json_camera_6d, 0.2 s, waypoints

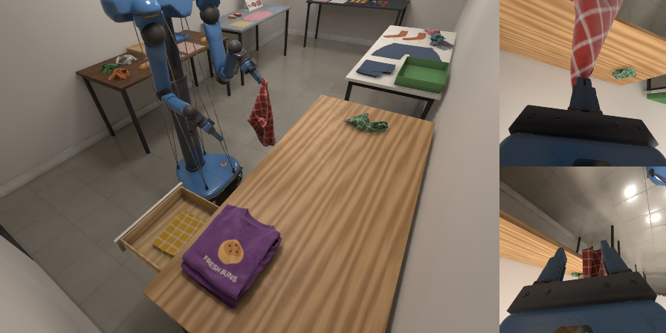R -182 -174 1489, 62 52 59, -42 -41 81, 65. L 60 -479 1423, 63 76 16, 48 -54 69, 2. Base. Camera 1798, -4 -73 -68
{"right": {"position": [-0.182, -0.174, 1.489], "rotation": [-0.663, 0.748, 0.032, -0.423, -0.409, 0.809], "gripper": 0.065}, "left": {"position": [0.060, -0.479, 1.423], "rotation": [-0.611, 0.365, 0.703, 0.476, -0.539, 0.694], "gripper": 0.002}, "base": [0.000, 0.000, 0.000]}

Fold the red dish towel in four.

{"right": {"position": [-0.180, -0.175, 1.495], "rotation": [-0.670, 0.740, 0.060, -0.398, -0.426, 0.813], "gripper": 0.065}, "left": {"position": [0.061, -0.482, 1.422], "rotation": [-0.667, 0.444, 0.598, 0.387, -0.480, 0.787], "gripper": 0.001}, "base": [0.000, 0.000, 0.000]}
